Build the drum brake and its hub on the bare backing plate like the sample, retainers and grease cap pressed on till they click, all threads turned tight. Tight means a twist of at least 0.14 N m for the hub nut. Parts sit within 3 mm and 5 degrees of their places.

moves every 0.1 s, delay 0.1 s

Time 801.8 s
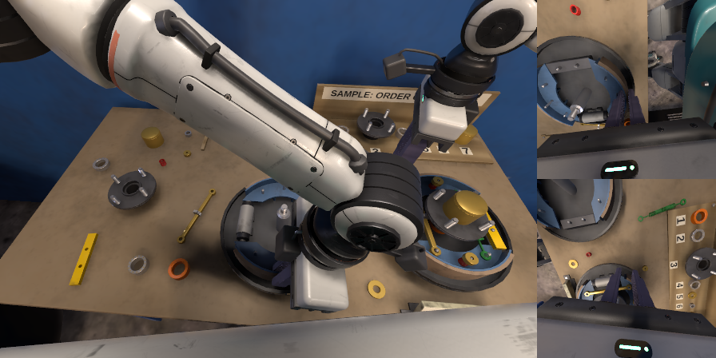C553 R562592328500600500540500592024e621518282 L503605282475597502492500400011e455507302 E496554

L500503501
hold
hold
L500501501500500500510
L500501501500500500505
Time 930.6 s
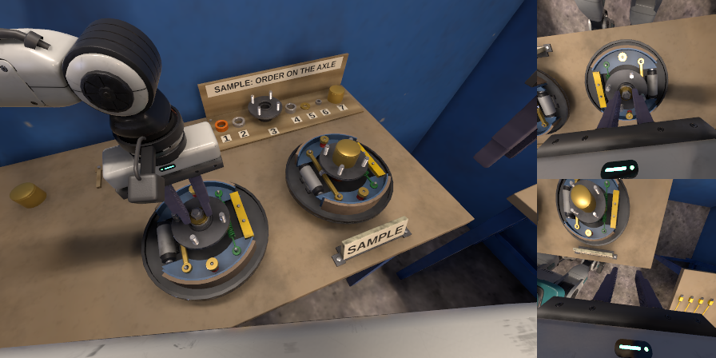C553 R588569317500600500594500535041e632523260 L467593306500600500418500443027e393520292 E496554

L500500500500447500500
L500500500500446500500e502495500
L500500500499446500500
L500499500499446500500
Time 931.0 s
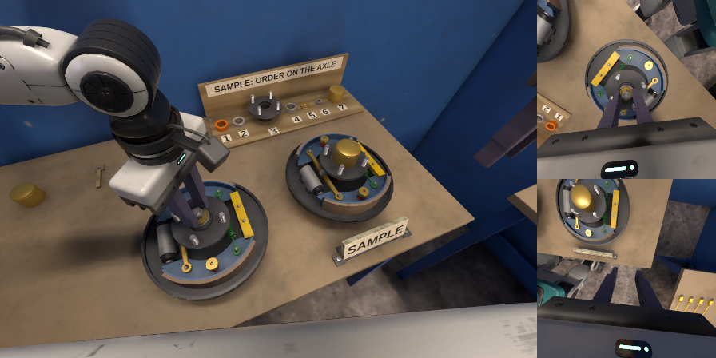C553 R588569317500600500594500535041e632523260 L467593306500600500475500403027e393519292 E496554

L500500500500446500500e501494499
L500500500500446500500
L500500500500446500500
L500500500500446500500e501492499
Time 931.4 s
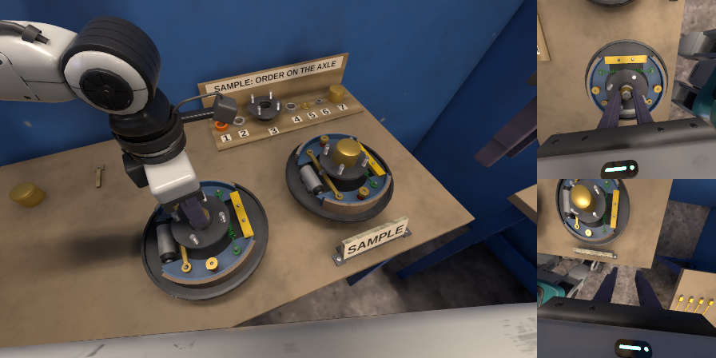C553 R588569317500600500594500535041e632523260 L467593306500600500563500423027e393516292 E496554

L500500500500447500500
L500500500500447500500
L500500500499446500500
L500500500499446500500e501493499
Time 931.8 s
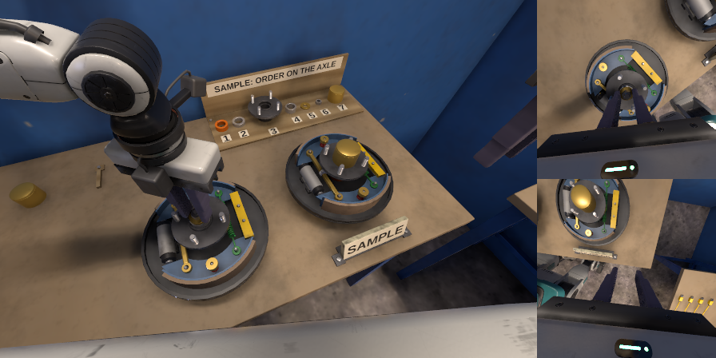C553 R588569317500600500594500535041e632523260 L467593306500600500600500494027e394514292 E496554

L500500500500446500500
L500500499500447500500
L500500499500450500500
L500500500500457500500e501492498
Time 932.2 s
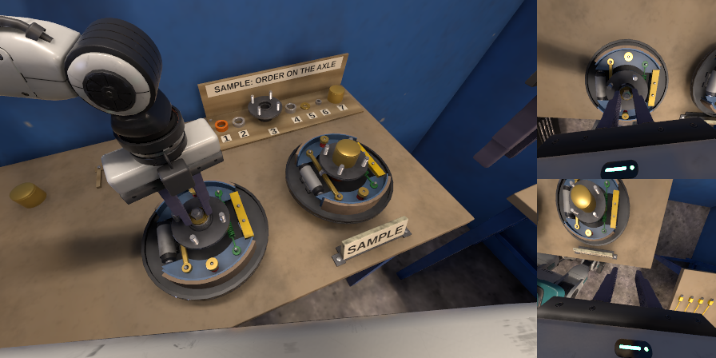C553 R588569317500600500594500535041e632523260 L467593306500600500579500561027e395512291 E496554

L500500500500475500500
L500499500500492500500
hold
L500500501500500500473
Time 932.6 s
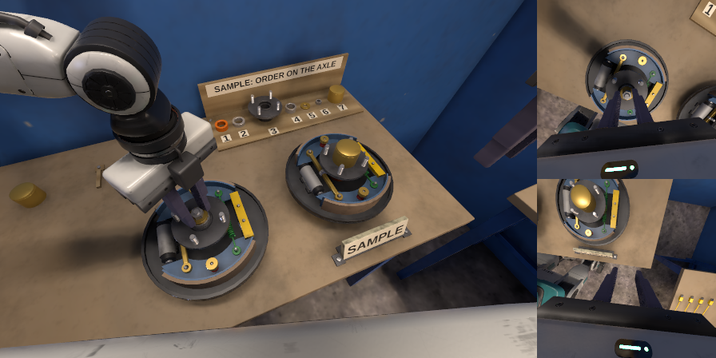C553 R588569317500600500594500535041e632523260 L467593306500600500556500583027e395510291 E496554

hold
hold
hold
hold
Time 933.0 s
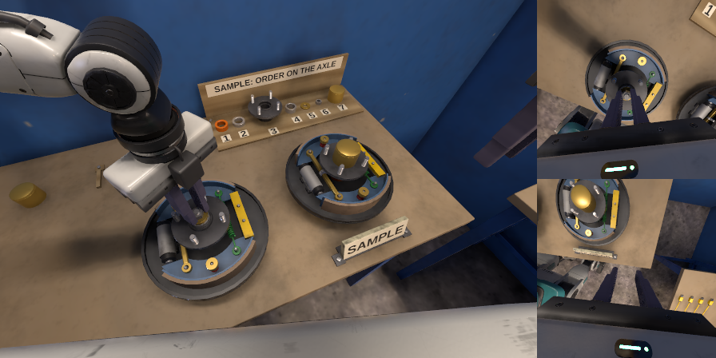C553 R588569317500600500594500535041e632523260 L467593306500600500556500583018e395510291 E496554

hold
L500500499500503500500
L500500499500518500500
L500500499500536500500
L500500499500547500500
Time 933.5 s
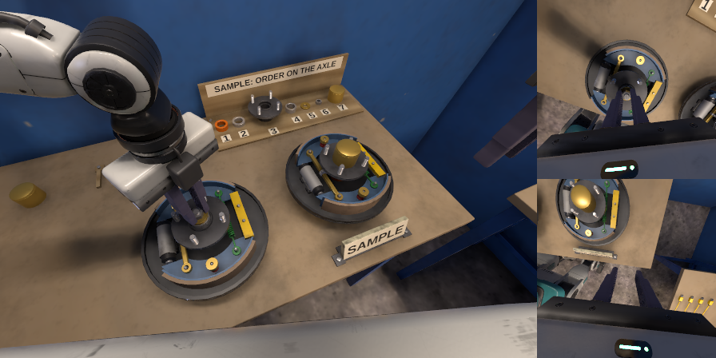C553 R588569317500600500594500535041e632523260 L467593306500600500571500570018e395511291 E496554

L500500499500552500500e499505501
L500500499500553500500
L500500499500554500500
L500500499500554500500e497504500
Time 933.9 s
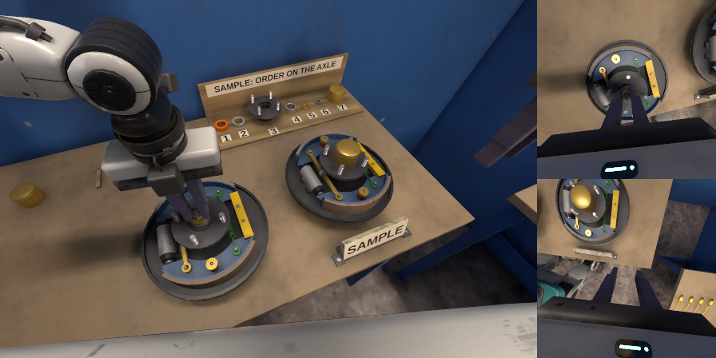C553 R588569317500600500594500535041e632523260 L467593306500600500600500499018e394514292 E496554

L499500499500554500500
L499500499500554500500
L499500499500554500500
L499500499500554500500e499504500
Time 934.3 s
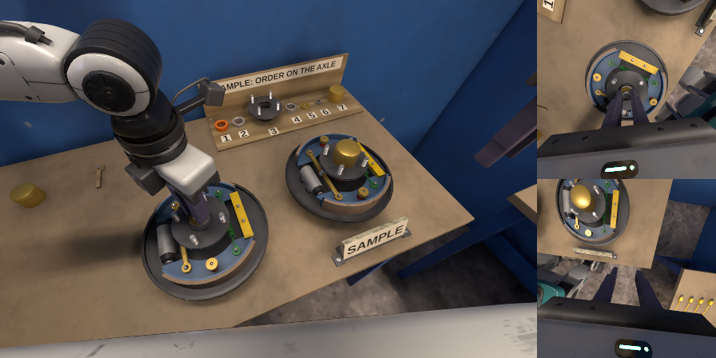C553 R588569317500600500594500535041e632523260 L467593306500600500574500433018e394516292 E496554

L499500499500554500500
L499500499500554500500
L499499500500554500500e501504501
L499499500500554500500
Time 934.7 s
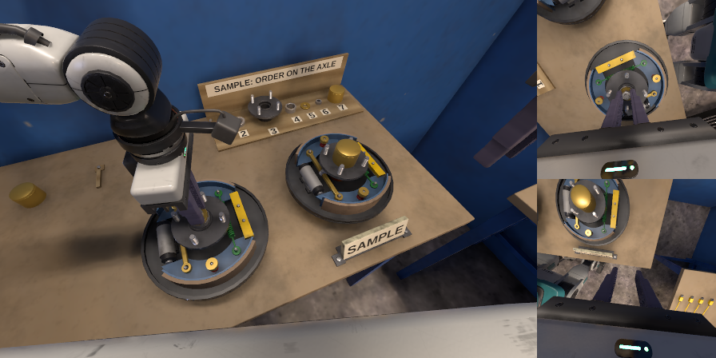C553 R588569317500600500594500535041e632523260 L467593306500600500501500400018e393518292 E496554

L499499500500554500500
L499499500500554500500e500502500
L499499500500554500500
L499499500501554500500
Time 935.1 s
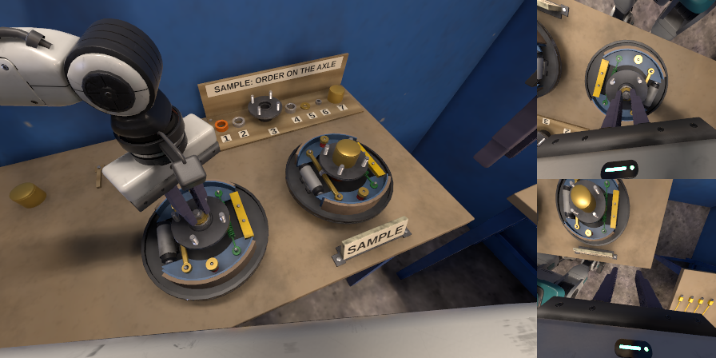C553 R588569317500600500594500535041e632523260 L467593306500600500427500432018e393520293 E496554

L499499501501554500500
L499499501500554500500e499502500
L499499501500553500500
L500499501500549500500
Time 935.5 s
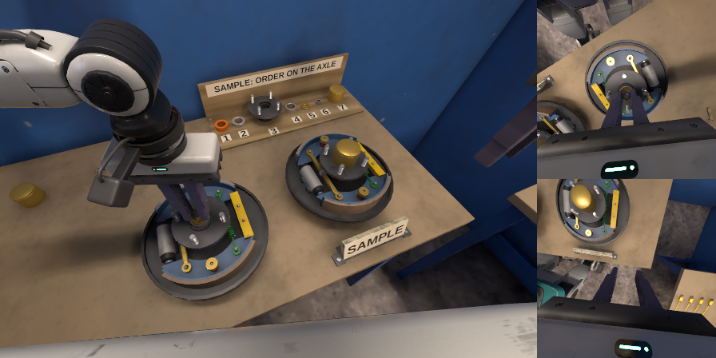C553 R588569317500600500594500535041e632523260 L467594306500600500402500518018e393523293 E496554

L500499501500542500500
L500499501501526500500
L500499500501510500500
hold
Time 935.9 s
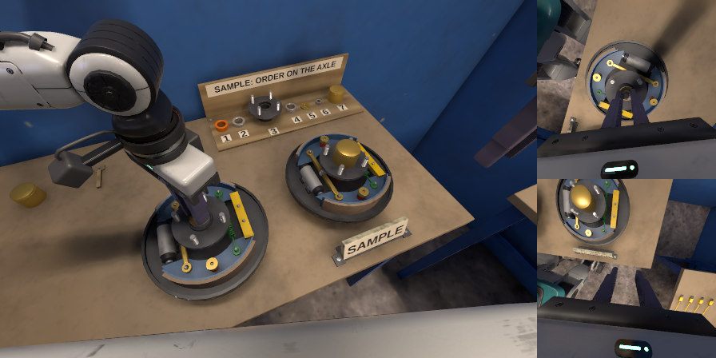C553 R588569317500600500594500535041e632523260 L467594306500600500421500561018e393524293 E496554

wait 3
L500498500
hold
hold
L500498500500501500510
L500498500500501500509
hold
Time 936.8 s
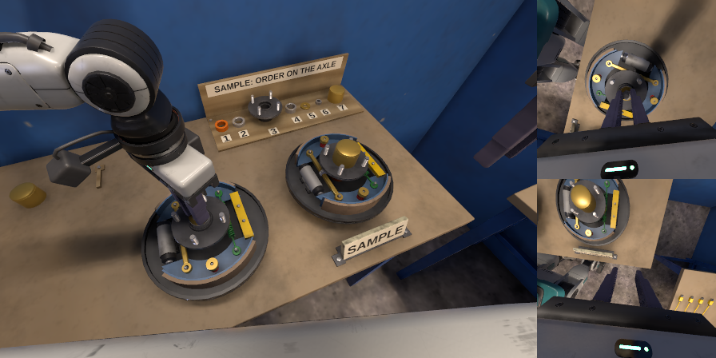C553 R588569317500600500594500535041e632523260 L467593306500600500422500563026e393524293 E496554

hold
hold
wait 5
L500501500
hold
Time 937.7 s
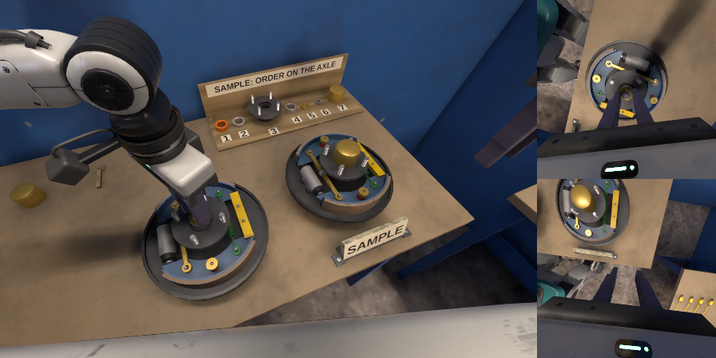C553 R588569317500600500594500535041e632523260 L467593306500600500423500563027e393524293 E496554

hold
hold
L498488500500499500500e498490497
L493478502500497500539
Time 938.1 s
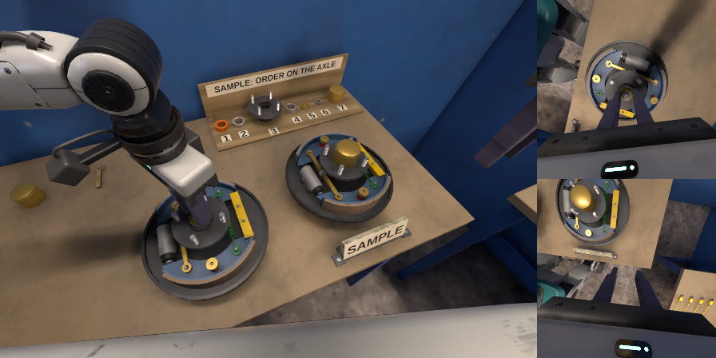C553 R588569317500600500594500535041e632523260 L467593306500600500423500563027e393524293 E496554

L479481505500492500500
L464490508500486500500
L456499510500483500500
L454505511500483500500
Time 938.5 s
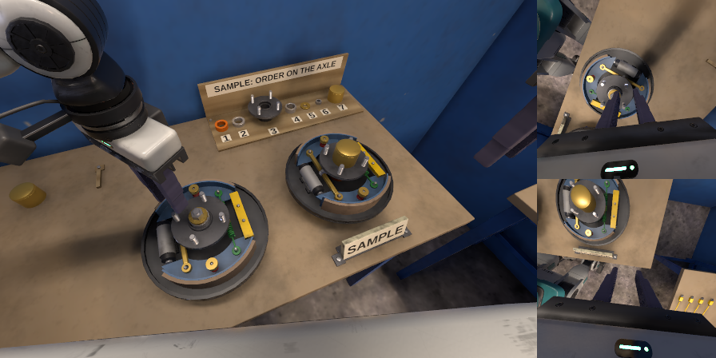C553 R588569317500600500594500535041e632523260 L455586309500600500414500550042e386521287 E496554

L454508511500482500500e474507469
L454509511500482501500e477506470
L454509511500482501500e482507473
L453509511500482501500e484505473
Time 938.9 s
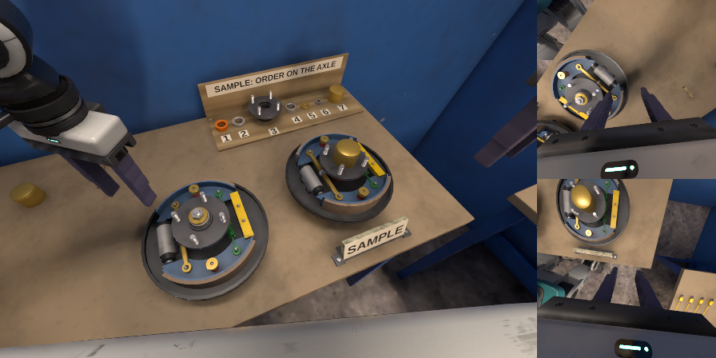C553 R588569317500600500594500535041e632523260 L432590315501600500402501521066e372525270 E496554

L453508511500482501500
L454508511500482501500
L454509511500482500500
L454509511500482500500
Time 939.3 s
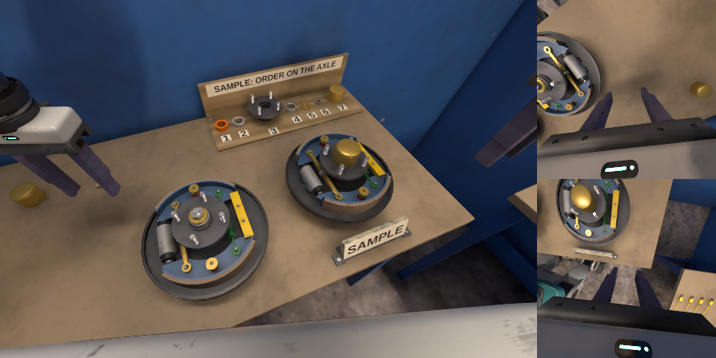C553 R588569317500600500594500535041e632523260 L414593319501600499400501497066e367527262 E496554

L454509511500482501500
L454508511501482501500
L454508511501482501500
L454509511500482501500
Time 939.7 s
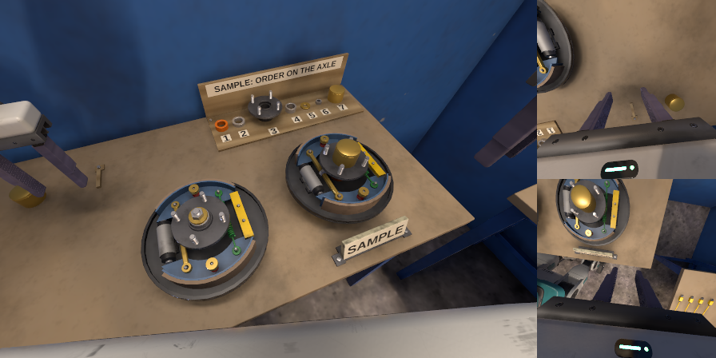C553 R588569317500600500594500535041e632523260 L393597324501600500405501469066e365530255 E496554

L454509511500483501500e500500499
L454509511500483501500e501498503
L455508512501482501500
L455508512501482501500
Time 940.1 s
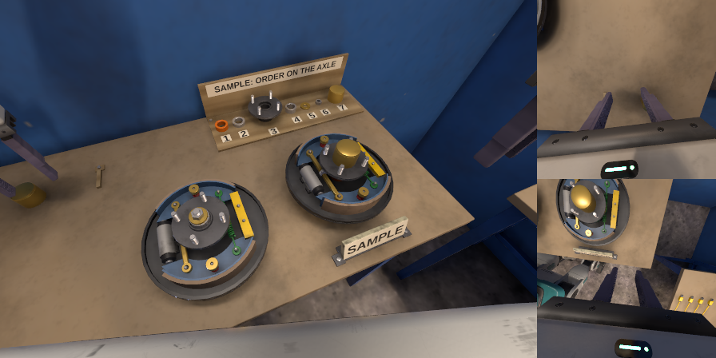C553 R588569317500600500594500535041e632523260 L370602330500600500419500441066e365530256 E496554

L457508510500483500500
L462508510500485500500
L473510508501490501500
L484511505501494501500
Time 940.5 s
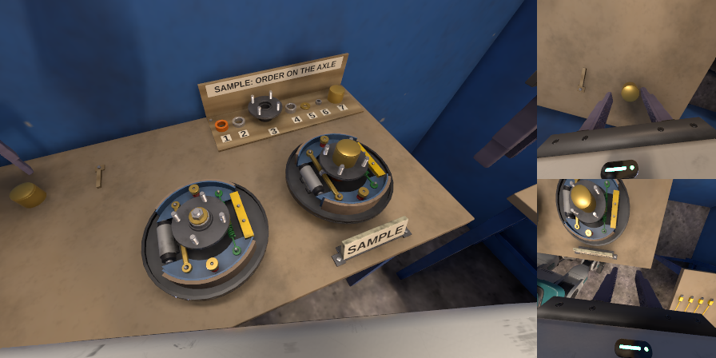C553 R588569317500600500594500535041e632523260 L354606334501600500434500425066e367532261 E496554

L493507502500497501500
L498502501
hold
hold
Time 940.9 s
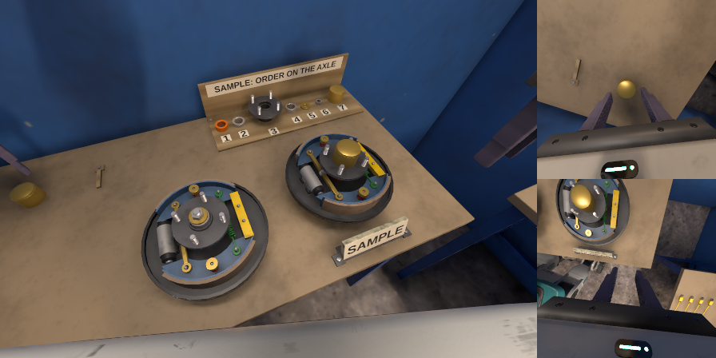C553 R588569317500600500594500535041e632523260 L352608335500600500436500423066e367533262 E496554

L500508500
L499515499
L499519499
L500519500
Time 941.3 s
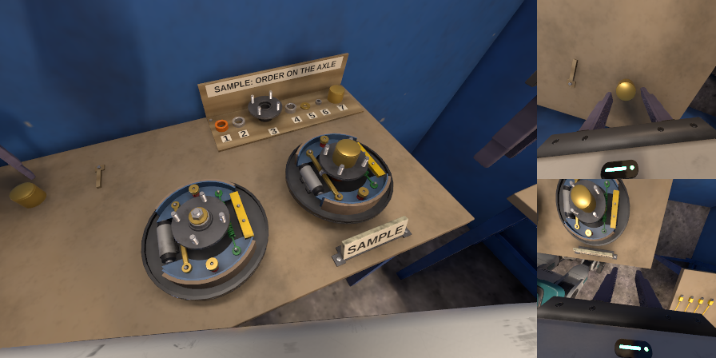C553 R588569317500600500594500535041e632523260 L352613334500600500436500423066e367534262 E496554

L501517500
L500513500
L499507500
hold
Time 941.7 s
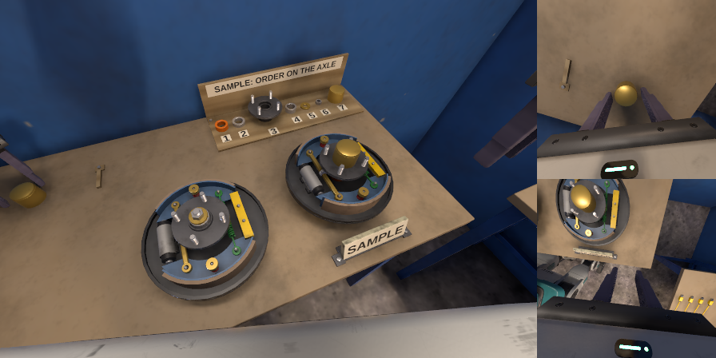C553 R588569317500600500594500535041e632523260 L352619334500600500436500423066e368536263 E496554

hold
L500500500500500500460
L500500500500500500460
L500500500500500500460
hold
L500500499500500500460
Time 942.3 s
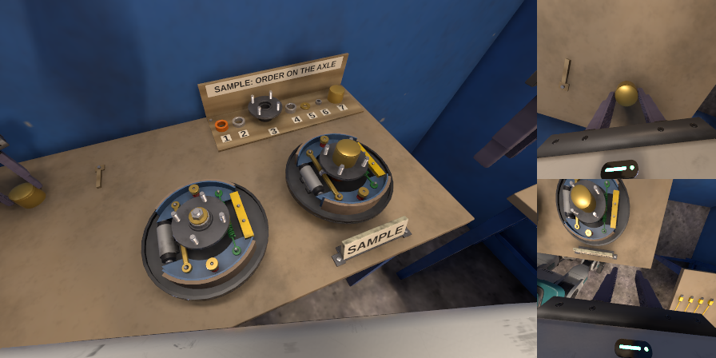C553 R588569317500600500594500535041e632523260 L352619334500600500436500423052e368536263 E496554

L500500500500500500490
L500500500500500500490
L500500500500500500490
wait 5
L503488499
L509477498500499500500e496489492
L524474495500497500500e495488487
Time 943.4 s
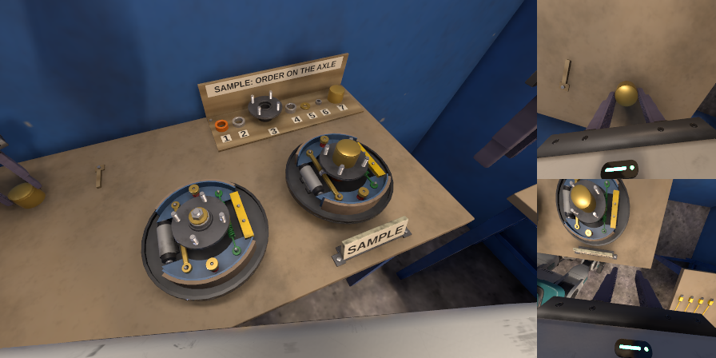C553 R588569317500600500594500535041e632523260 L352617334500600500436500423051e367536262 E496554

L538476491500495500500e494492484
L546480489500494500500e495494485
L550483489500493499500e497495490
L551484488499493499500
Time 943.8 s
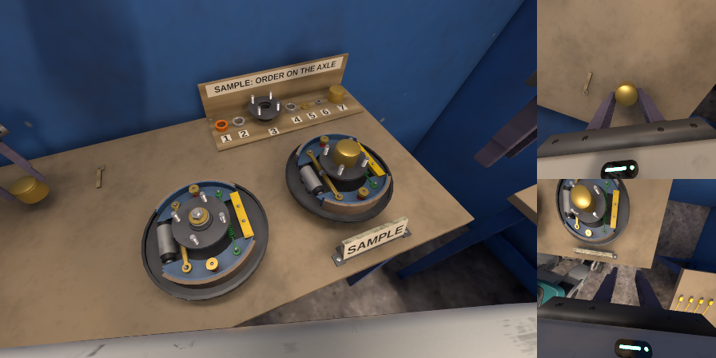C553 R588569317500600500594500535041e632523260 L367607331499600501441500419051e365532255 E496554

L551484488499493499500
L551484488499493499500
L551484488499494499500
L552484489500494499500
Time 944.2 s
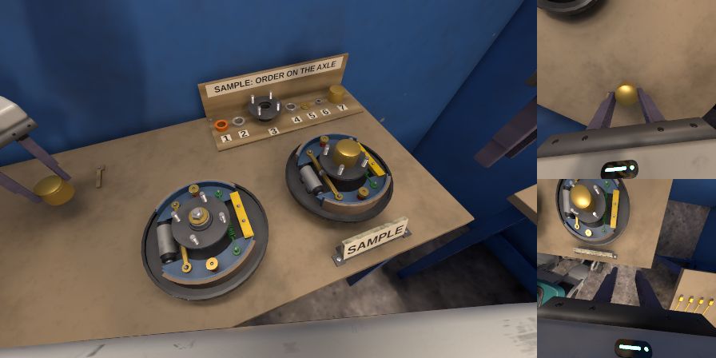C553 R588569317500600500594500535041e632523260 L392598324499600500452500412051e364530255 E496554

L552484489500493499500e505491513
L551484488499493499500
L551484488499494499500
L551484488500494499500
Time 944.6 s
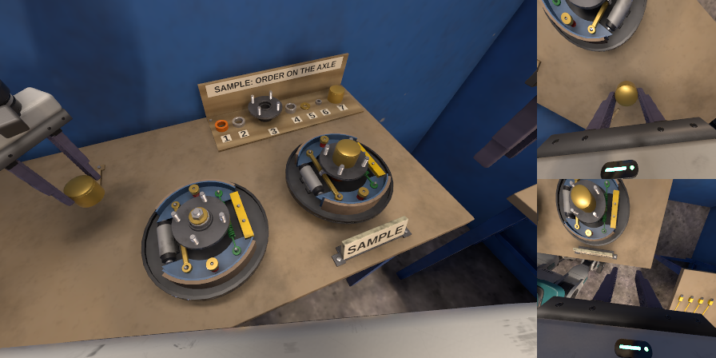C553 R588569317500600500594500535041e632523260 L415591319500600500461500408051e367526262 E496554

L551484489500493500500
L550484489499493500500e518486530
L551484488499493499500e521484530
L552486488500493499500e524484530
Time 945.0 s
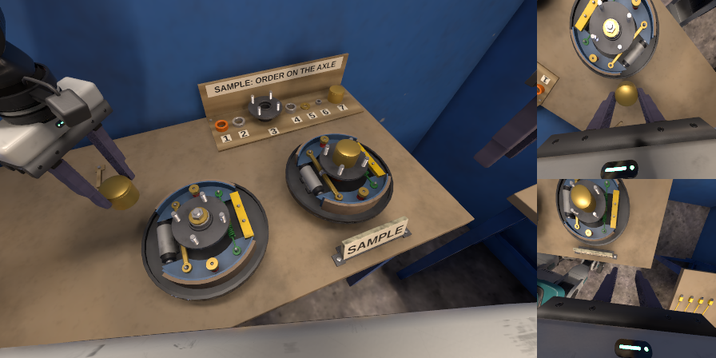C553 R588569317500600500594500535041e632523260 L434585314499600500469500405051e373523272 E496554

L551488488500493499500
L549492489500494499500
L545497490500494499500
L532504492499495499500
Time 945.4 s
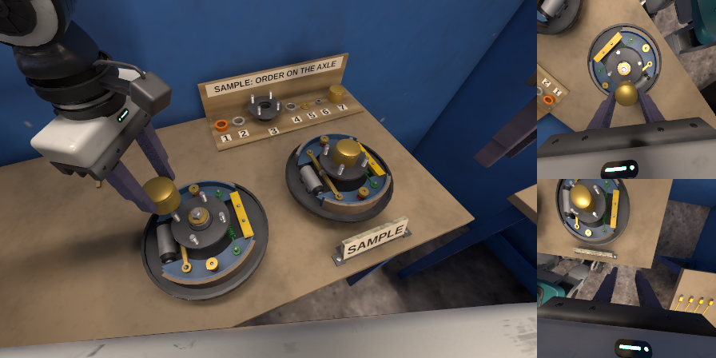C553 R588569317500600500594500535041e632523260 L457580308499600501479500402051e386516285 E496554

L519508496
L508507499
hold
hold
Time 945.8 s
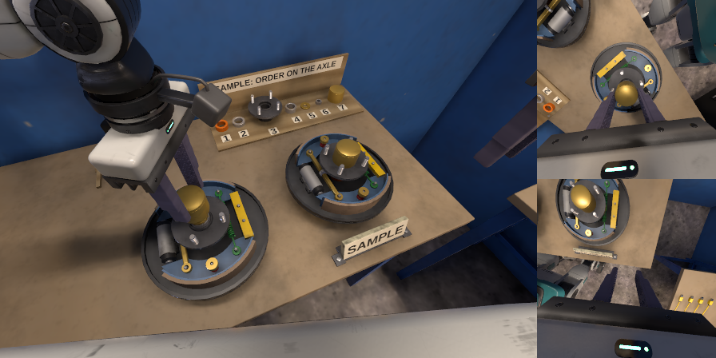C553 R588569317500600500594500535041e632523260 L467582306500600500483500401051e393516291 E496554

hold
L500502500
L500505500
L500508500
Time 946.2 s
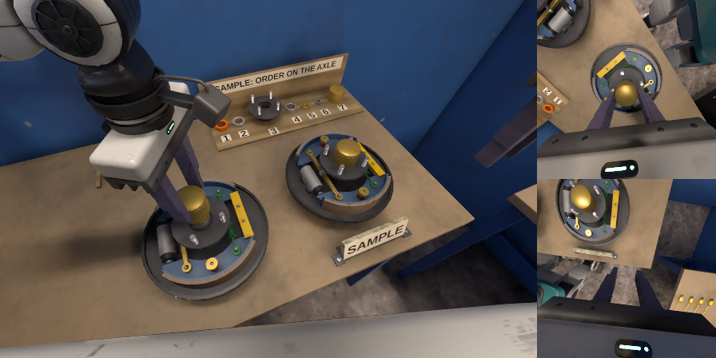C553 R588569317500600500594500535041e632523260 L467582306500600500483500401051e393516291 E496554

L500509500
L500513500
L500516500e500504501
L500514500501499500500
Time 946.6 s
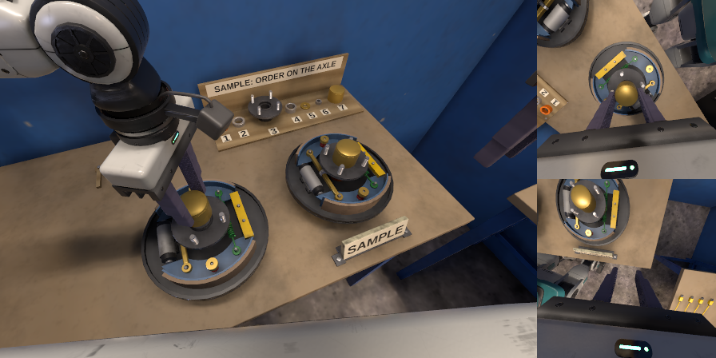C553 R588569317500600500594500535041e632523260 L467587306500600500483500401051e393518292 E496554

L500510500
L500506500500500500500
hold
hold
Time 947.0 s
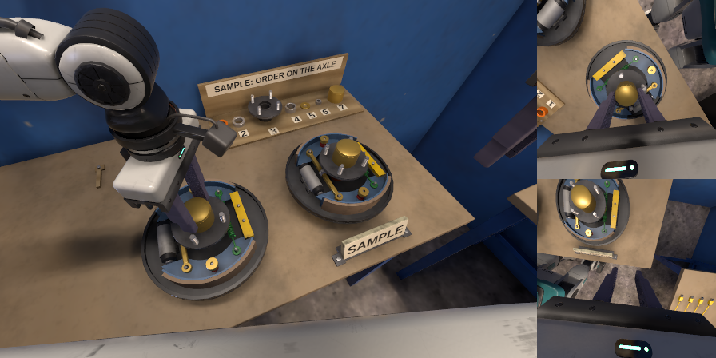C553 R588569317500600500594500535041e632523260 L467591306500600500484500401051e393519292 E496554

L500501500500500500510
L500501500500500500509
hold
hold
hold
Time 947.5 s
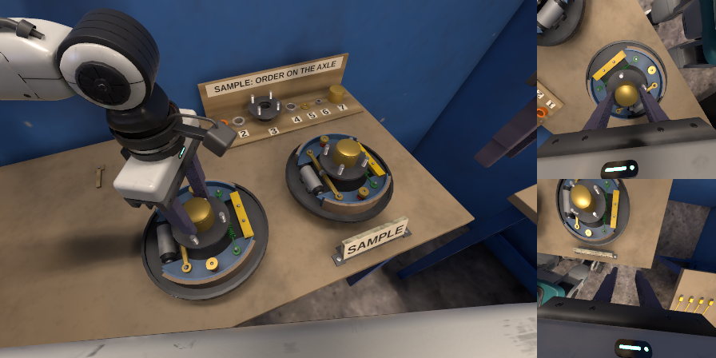C553 R588569317500600500594500535041e632523260 L467592306500600500484500401060e393520292 E496554

hold
L500491500
L500483500
L500486500
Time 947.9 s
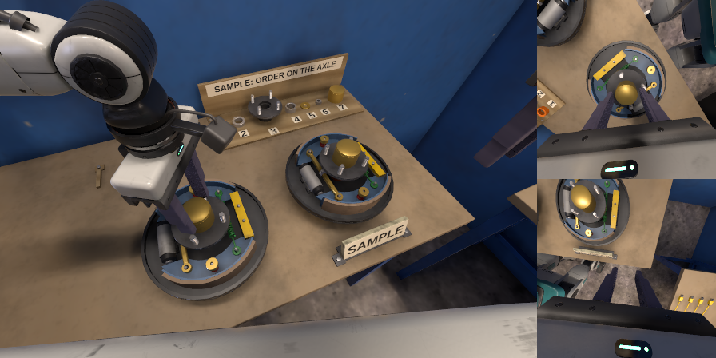C553 R588569317500600500594500535041e632523260 L467588306500600500484500401060e393518292 E496554

L500493499
L500497500
hold
hold
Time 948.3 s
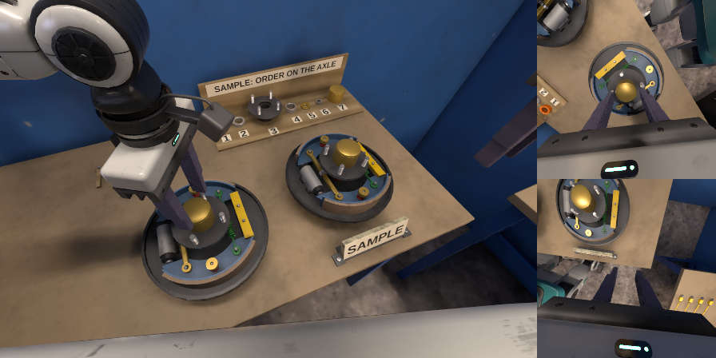C553 R588569317500600500594500535041e632523260 L467586306500600500484500401060e393517292 E496554

L500500500500500500460
L500500500500500500460
L500500500500500500460
L500500500500500500462
hold
